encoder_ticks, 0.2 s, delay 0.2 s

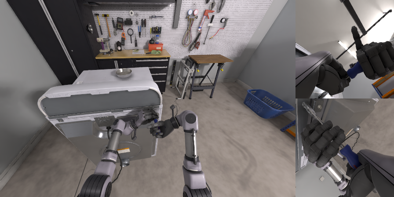R joints 40 -5 92 71 -114 117, 546 1 917, -26 95 19, 9 22 -97, 15, tips 5 9 124, 21 40 65, 5 38 67, -11 33 61, -27 38 50. L joints 46 -4 47 122 -77 -96, 639 -57 901, 18 -98 -3, 0 3 -100, 0, tips 13 -44 122, 21 -49 124, 5 -47 124, -11 -48 122, -30 -55 109. Torso joints 262. Base. Head 0 40. Camera 244 -2 1385, 77 0 -64, 0 -100 0
2505,1991,3094,2856,750,3383,15,5,9,124,21,40,65,5,38,67,-11,33,61,-27,38,50,2575,1999,2577,3441,1166,961,0,13,-44,122,21,-49,124,5,-47,124,-11,-48,122,-30,-55,109,262,0,0,2048,2049,2503

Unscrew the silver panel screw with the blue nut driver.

2478,2002,3113,2881,830,3409,19,5,9,124,21,44,62,5,40,61,-11,38,60,-27,36,61,2579,2007,2583,3444,1168,971,0,21,-82,99,19,-28,112,5,-38,118,-11,-42,119,-30,-54,109,262,0,0,2048,2049,2503
